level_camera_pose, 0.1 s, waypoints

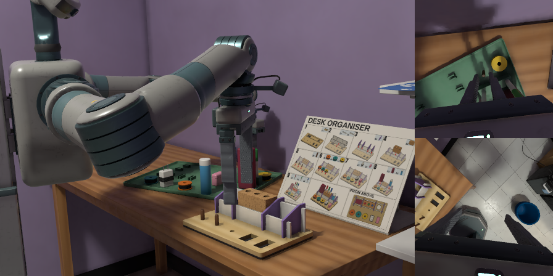R 50 298 970, 0 100 0, -29 0 -96, 128. L 138 480 1886, 0 100 0, 64 0 -77, 30. Base. Camera 1269, -1 20 98, 100 4 0
R513574493500600500471500404128 L535620722500600500564500423030 B500500500

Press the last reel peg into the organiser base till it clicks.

R512574493 L534624721501600500564500423030
